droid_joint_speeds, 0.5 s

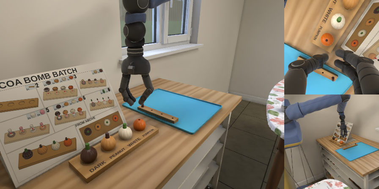R joints 103 10 -115 98 -66 9 138, 723 86 128, 0 0 -100, 77 64 0, 15, tips 0 -19 177, 15 18 178, -15 18 178. Torso joints 759. Base. Camera 173 450 415, 76 -54 -37, -58 -81 -1

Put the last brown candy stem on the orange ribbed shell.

[0.01, 0.15, -0.12, -0.26, 0.04, 0.10, -0.40, 0.90, 0.000, 0.000, 0.000, 0.000, 0.000, 0.000, 0.000, 0.000, 0.000, -0.001, 0.000, 0.000, 0.000]
